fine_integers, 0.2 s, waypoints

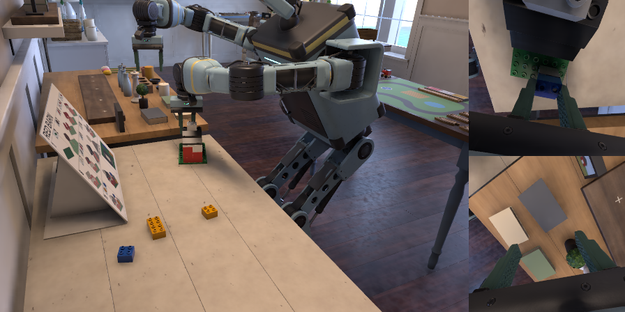R 565 -306 244, 1 0 -100, 95 -32 0, 77. L 497 -58 66, 1 2 -100, 96 -29 1, 30. Base. Camera 857 1115 561, -38 -81 -44, -91 41 3
56532,-30605,24355,-25543,-18286,-120,7744,49704,-5763,6644,-25209,-18624,-287,3050,0,0,0

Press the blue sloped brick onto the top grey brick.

56520,-30640,24329,-25568,-18197,-183,7744,49712,-5807,5851,-25175,-18630,-138,26,-9,-17,1
